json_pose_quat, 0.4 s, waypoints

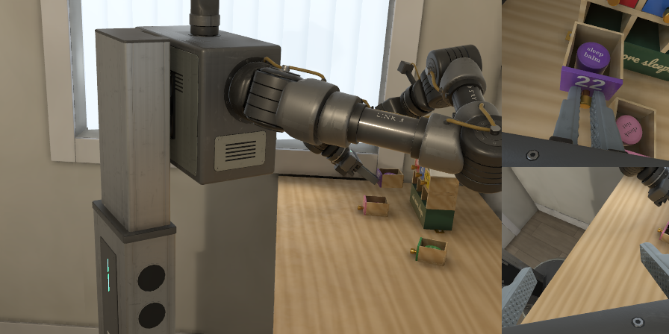R 392 -176 329, -10 78 -62, 99 12 -1, 110. L 659 91 79, 71 -40 -58, -49 -87 0, 12. Base. Camera -557 -1207 693, 49 81 -32, 86 -51 4
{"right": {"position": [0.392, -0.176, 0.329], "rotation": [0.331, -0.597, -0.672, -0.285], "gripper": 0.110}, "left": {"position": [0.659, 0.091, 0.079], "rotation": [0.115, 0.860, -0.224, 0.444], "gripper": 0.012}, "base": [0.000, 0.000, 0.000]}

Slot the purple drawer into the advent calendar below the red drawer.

{"left": {"position": [0.682, 0.075, 0.078], "rotation": [0.126, 0.855, -0.257, 0.432], "gripper": 0.000}}
